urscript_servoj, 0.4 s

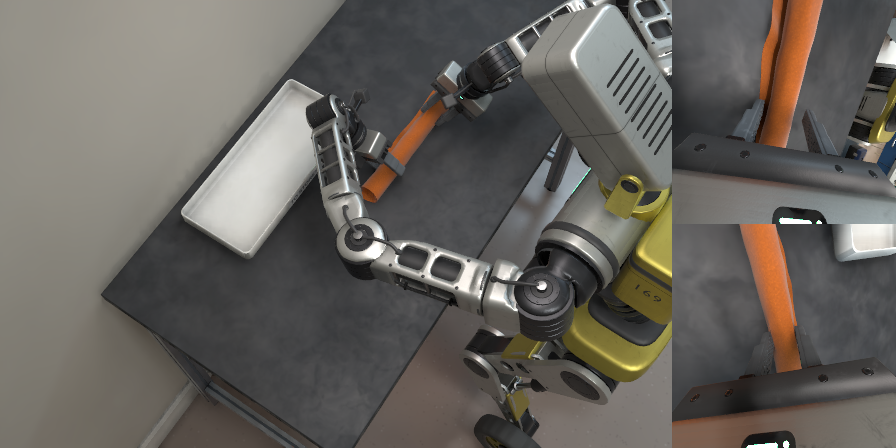R joints 76 47 -90 117 -125 61 -20, 467 -101 30, 44 29 -85, 88 4 47, 31. L joints 78 17 -85 59 -70 94 -41, 470 56 29, -44 -29 -85, -88 -5 47, 53. Torso joints 394. Base. Camera -36 708 1481, 31 -30 -90, -78 -62 -6
servoj([1.3266, 0.8135, -1.5656, 2.0401, -2.1738, 1.0705, -0.3426]) # right
rq_move(184) # right
servoj([1.3685, 0.3044, -1.4783, 1.0382, -1.2194, 1.6465, -0.7172]) # left
rq_move(131) # left
set_torso([0.394])
set_base([0.000, 0.000, 0.0000])

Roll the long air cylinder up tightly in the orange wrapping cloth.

servoj([1.3573, 0.6547, -1.4660, 1.6718, -1.6550, 1.3100, -0.6350]) # right
rq_move(207) # right
servoj([1.4263, 0.5254, -1.5456, 1.6112, -1.5876, 1.2979, -0.4445]) # left
rq_move(128) # left
